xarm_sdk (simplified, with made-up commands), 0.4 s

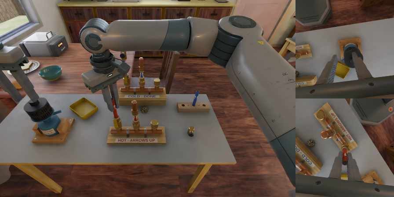R 516 130 194, 1 0 -100, -71 70 -1, 14. L 495 409 259, 0 0 -100, 0 100 0, 45. Base. Head 0 43. Camera 135 1 590, 73 0 -68, 0 -100 0
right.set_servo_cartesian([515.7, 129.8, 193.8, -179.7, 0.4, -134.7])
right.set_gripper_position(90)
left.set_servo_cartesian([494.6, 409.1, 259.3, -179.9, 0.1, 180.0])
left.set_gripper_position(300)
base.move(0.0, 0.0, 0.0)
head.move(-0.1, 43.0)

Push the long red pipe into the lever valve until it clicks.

right.set_servo_cartesian([515.2, 129.9, 188.8, -179.9, 0.0, -134.7])
right.set_gripper_position(0)
left.set_servo_cartesian([496.5, 409.8, 258.1, -179.9, 0.0, 180.0])
base.move(-0.1, 0.0, 0.0)
